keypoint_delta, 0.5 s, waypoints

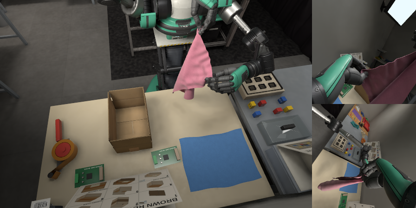R 149 377 523, -3 97 -26, 99 -1 -14, 0, tips 15 51 120, 25 54 124, 5 55 125, -12 50 122, -28 52 110. L 203 515 418, -90 40 19, 33 29 90, 0, tips 18 -46 121, 20 -58 126, 4 -52 123, -12 -51 121, -27 -53 109. Base. Camera 1711, 0 86 51, 100 0 0

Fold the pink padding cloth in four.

R505520534500500502500500502t506525484i495482491m500491495r500501500l500501500 L492476504536549510528547514t502470482i499525489m501505497r500500500l500500500 B500500500
